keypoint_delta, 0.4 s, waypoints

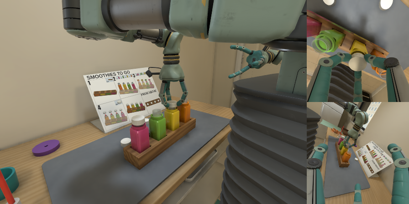R 399 57 705, -95 8 -30, -30 -1 95, 142, tips 0 -82 147, 71 41 147, -71 41 147. L 63 186 547, 0 100 -1, -23 1 97, 34, tips 0 24 145, 22 -12 145, -22 -12 145. Base. Camera 346, -2 31 95, 100 5 0

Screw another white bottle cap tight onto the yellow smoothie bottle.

R500500500500500501500500501 L500501500539501476461501523t500479490i473515484m526515485 B500500500
